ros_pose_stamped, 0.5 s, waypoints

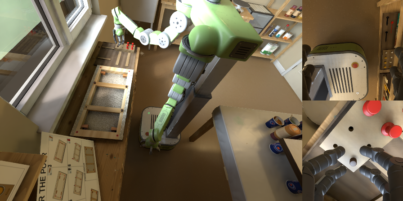R 525 -500 856, 0 0 -100, -71 70 0, 22, tips 19 -19 146, 18 19 147, -18 19 147, -18 -19 147. L 148 348 572, 0 0 -100, 99 -11 0, 126, tips 18 74 147, 18 -74 147, -18 -74 147, -18 74 147. Base. Camera 276 654 1636, -9 -57 -82, -99 -5 14
right_pose: {position: {x: 0.5246, y: -0.5001, z: 0.8561}, orientation: {x: 0.384, y: -0.923, z: 0.002, w: 0.000}}
right_gripper: {position: 0.0220}
right_thumb: {thumb_x: 0.0187, thumb_y: -0.0189, thumb_z: 0.1464}
right_index: {index_x: 0.0184, index_y: 0.0191, index_z: 0.1466}
right_middle: {middle_x: -0.0184, middle_y: 0.0189, middle_z: 0.1468}
right_ring: {ring_x: -0.0184, ring_y: -0.0188, ring_z: 0.1466}
left_pose: {position: {x: 0.1479, y: 0.3480, z: 0.5723}, orientation: {x: -0.746, y: -0.666, z: 0.000, w: 0.001}}
left_gripper: {position: 0.1261}
left_thumb: {thumb_x: 0.0184, thumb_y: 0.0740, thumb_z: 0.1466}
left_index: {index_x: 0.0184, index_y: -0.0741, index_z: 0.1465}
left_middle: {middle_x: -0.0184, middle_y: -0.0741, middle_z: 0.1465}
left_ring: {ring_x: -0.0184, ring_y: 0.0741, ring_z: 0.1465}
base: {forward: 0.0000, left: 0.0000, turn_left: 0.000}

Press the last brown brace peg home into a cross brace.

right_pose: {position: {x: 0.5240, y: -0.4994, z: 0.8329}, orientation: {x: 0.384, y: -0.923, z: -0.002, w: -0.001}}
right_thumb: {thumb_x: 0.0188, thumb_y: -0.0197, thumb_z: 0.1464}
right_index: {index_x: 0.0184, index_y: 0.0196, index_z: 0.1467}
right_ring: {ring_x: -0.0184, ring_y: -0.0187, ring_z: 0.1466}
left_pose: {position: {x: 0.1480, y: 0.3480, z: 0.5722}, orientation: {x: -0.746, y: -0.666, z: 0.000, w: 0.001}}
base: {forward: 0.0000, left: 0.0001, turn_left: 0.000}
